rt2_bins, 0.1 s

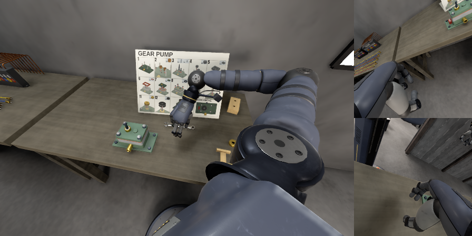R 340 -295 967, 0 3 -100, -22 98 3, 44, tips 15 18 124, 24 78 125, 6 77 125, -10 40 66, -22 39 59. L 401 400 1099, 0 0 -100, -87 50 0, 9, tips 18 -30 107, 18 -64 108, 6 -43 74, -10 -40 66, -22 -39 60. Base. Head -42 48. Camera 109 -53 1419, 50 -45 -74, -67 -74 0

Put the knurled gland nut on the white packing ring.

0 115 114 124 128 128 124 127 128 128 128 128 128 128 128 128 128 128 128 128 128 128 128 128 128 128 128 128 128 231 128 128 128 128 128 128 128 128 128 128 128 128 128 128 128 128 128 128 128 128
